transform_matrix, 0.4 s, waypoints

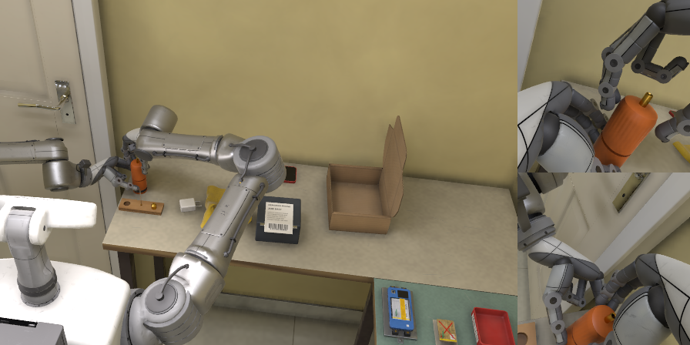R 695 11 100, 0 -1 -100, 67 75 -1, 46, tips 14 20 134, 25 82 136, 7 82 135, -11 44 70. L 697 18 34, 3 -87 -49, -100 -3 -1, 34, tips 14 -25 134, 26 -75 135, 7 -75 135, -11 -47 60. Base. Camera -602 -423 1241, 76 5 -65, 12 -99 6
right matrix: -0.746 0.666 0.003 0.695 0.666 0.746 -0.011 0.011 -0.010 -0.006 -1.000 0.100; gripper: 0.046; thumb: 0.014 0.020 0.134; index: 0.025 0.082 0.136; middle: 0.007 0.082 0.135; ring: -0.011 0.044 0.070
left matrix: 0.010 -1.000 0.029 0.697 -0.495 -0.030 -0.869 0.018 0.869 -0.005 -0.495 0.034; gripper: 0.034; thumb: 0.014 -0.025 0.134; index: 0.026 -0.075 0.135; middle: 0.007 -0.075 0.135; ring: -0.011 -0.047 0.060
base: 0.000 0.000 0.000

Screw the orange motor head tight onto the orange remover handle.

right matrix: -1.000 0.015 0.001 0.697 0.015 1.000 -0.003 0.010 -0.001 -0.003 -1.000 0.098; ring: -0.011 0.044 0.071
left matrix: 0.015 -0.999 0.028 0.698 -0.501 -0.032 -0.865 0.018 0.865 -0.001 -0.502 0.024; gripper: 0.019; thumb: 0.019 -0.067 0.117; index: 0.023 -0.053 0.128; middle: 0.006 -0.053 0.126
